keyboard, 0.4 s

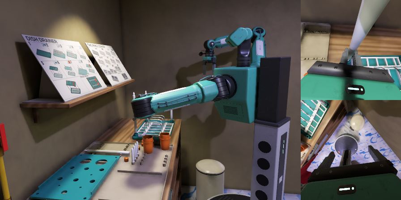R 443 122 1630, 0 100 0, 75 0 66, 110. L -120 398 1408, -72 64 27, 36 0 93, 17. Base. Camera 546, -1 19 98, 100 4 0

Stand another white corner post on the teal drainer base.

L> d1 f2 w2 x7
